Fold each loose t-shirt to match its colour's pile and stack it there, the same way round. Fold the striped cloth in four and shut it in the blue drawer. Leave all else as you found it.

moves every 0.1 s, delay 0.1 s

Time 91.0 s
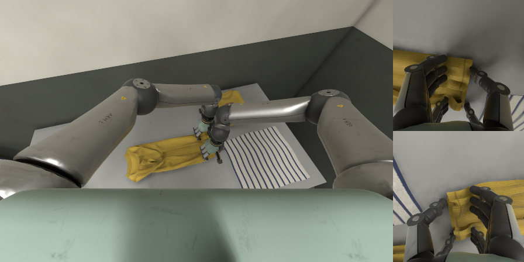C560 R519687319493600499404493475042t500469645i523528647m500529646r477528646e590584312 L512687348493600499596507526042t500531645i523471647m500471646r477471646e460579319 E500560

R497502498t500523492i500487497m500487498r500487498 L496502498t500477492i500513496m500513497r500513497
R498502498t500517494i500489497m500488498r500488498 L497501498t500481493i500512497m500512498r500512498
R498502498t500511497i500491499m500490499r500490499 L497501498t500487496i500509499m500510499r500510499
Rt500503501i500495500m500494500r500494500 L498501498t500495500r500506500
R498502499 L498502498i500504500m500505500r500504500
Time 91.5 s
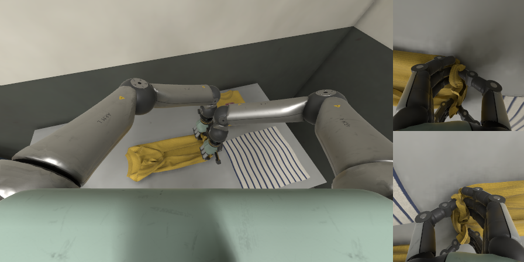C560 R518687318493600499404493475005t500493638i523513644m500515644r477514644e589584312 L510687348493600498596507526003t500506638i523487644m500485644r477485644e459579319 E500560

R498502499t500499503i500499501r500498501 L497502498t500501502i500502500m500504500
R498502498t500500501i500499500m500497500 L497502498i500502501r500502501
R498502498t500501501i500498501r500498501 L497502498t500500502
R497502498t500505499i500496500m500495500r500496500 L497502498t500494499i500504500m500505500r500504500
R497503498t500506498i500496499 L496503498i500504499
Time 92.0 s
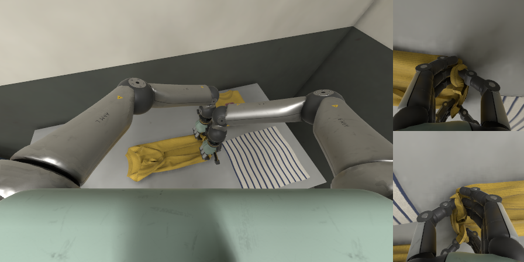C560 R517687318493600499404493475004t500491641i523510645m500512644r477510644e588584313 L509687347493600498596507526002t500508641i523490645m500488644r477489644e458579319 E500560

R497502498t500512495i500493498m500491498r500494499 L496502498t500488495i500507498m500509498r500506499
R497502498i500494498r500494499 L496502498r500506499
R496503498t500514493i500494498m500490497r500493498 L496503498t500487493i500505498m500510497r500507498
R496502498t500515493m500489497r500493498 L496503497t500487493i500504499m500511497
Ri500497499 L496502497t500487493i500503499m500512497r500506498
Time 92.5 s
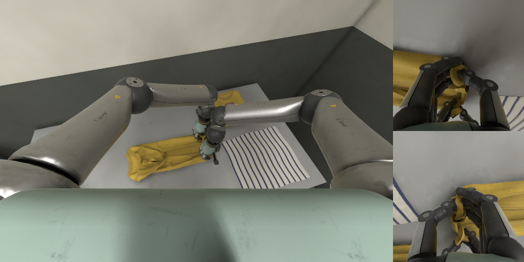C560 R515687318493600499404493475002t500493641i523503643m500512645r477506644e587585313 L508687347493600498596507526000t500506641i523498642m500488645r477494643e456579320 E500560

Rm500488496r500494498 L497502498
Ri500498500m500487496 Lt500486493
Rt500515492 Li500501500
Ri500498500m500486496r500494498
Ri500498499 Li500502500m500513496r500505498
Rm500486495 Lt500486492
Rt500516492r500494497
Rm500486495 Lt500485492
Lr500505498
hold
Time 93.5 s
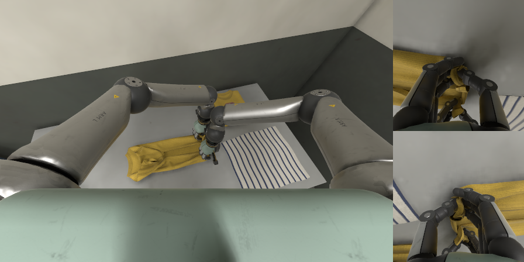C560 R515687318493600499404493475001t500494642i523499642m500513646r477504644e587585313 L508687347493600498596507526000t500505641i523501642m500488646r477495644e456579320 E500560

Rm500485495 Lm500514496
R498499498i500499500r500494498 L497500499
R496494498500500499500 L495494499500500499500r500506498
R495489498500500498500 L494489498501500498500
R493485498500500498500t500515492i500499500m500483494r500494498 L493484498501500498500t500486492i500501499m500516494
R492482497501500498500 L492482498500500498500i500502499r500505498
R492481497501500497500i500499500r500495498e487488508 L492480497500500497500
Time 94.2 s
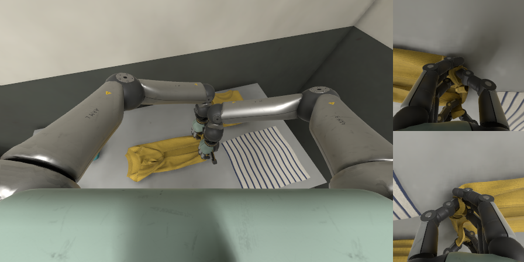C560 R513682317495600499403495475000t500496642i523498642m500514647r477502644e584582314 L506682346495600499597505526000t500503641i523502642m500487647r477497643e448575321 E500560

R491480497t500515491m500482493e483479511 L491479497501500497500i500501500
R490479497500500497500i500498500r500495498e480473513 L489480498501500497500
R488479496500500497500e477473512 L489480498500500497500
R487480496500500497500e476474510 L488480497500500497500t500487493
R487480496501500496500r500495498e474473509 L487479496501500497500
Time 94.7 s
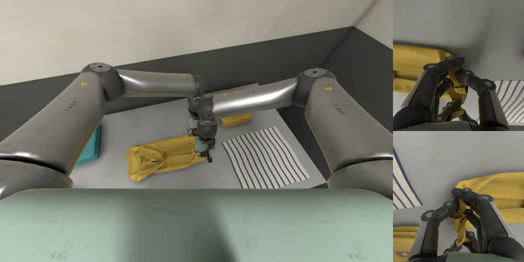C560 R508671315500600500403500474000t500496642i523496642m500514648r477501643e573569321 L501671345501600500597499526000t500502640i523503641m500487647r477497643e436569323 E500560

R487480495501500496500t500516491e473474507 L486480496501500497500
R486481495501500497500e474473505 L485481496501500497500i500501500m500518493r500505498
R486483495501500497500m500481493e472474503 L486482497500500497500t500487492
R486484495500500497500e473475502 L486485496500500497500
R487486496500500497500e477480500 L487487496501500497500t500486492e488498499
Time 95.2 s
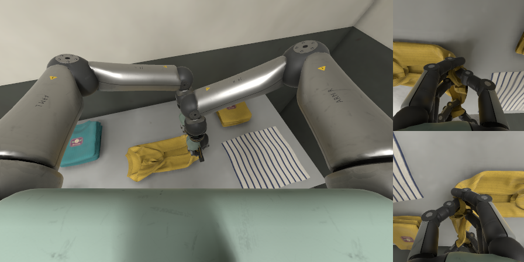C560 R501661314507600501404507474000t500497642i523496642m500514648r477500644e558554323 L493661344507600502596493525000t500502641i523503642m500486647r477497644e422564322 E500560

R489488496i500499500r500494498e481486499 L488488497e482495496
R490489496501500498500e484488499 L489488497500500498500
R494492497e489490499 L493492497r500506498
R497496498m500480492r500495497 Li500501500
L500499499500500500500
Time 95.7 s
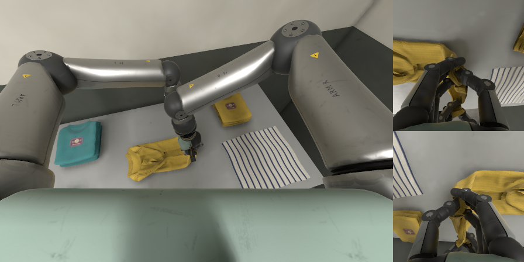C560 R496655313511599502404511475000t500497642i523495642m500514648r477499644e551548323 L488656343510599502596490525000t500502641i523504642m500486648r477498644e415561320 E500560

Rt500516490 Lm500519493
hold
hold
Lt500486492
L502499499
hold
